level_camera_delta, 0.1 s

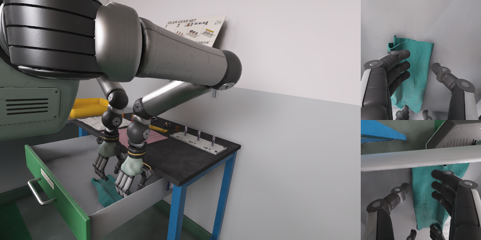R -125 443 587, -3 100 -2, -64 -4 -77, 39, tips 0 -29 145, 23 27 146, 0 27 147, -23 28 147. L -249 443 697, -2 100 -1, 65 2 76, 39, tips 0 29 145, 23 -28 147, 0 -28 146, -23 -28 147. Base. Camera 1153, 3 25 97, 99 -11 0

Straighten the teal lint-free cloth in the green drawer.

R504512504500500500499t500500500i500500500m500500501r500500501 L503512504500500500499t500500500i500500500m500500500r500500500 B500500500
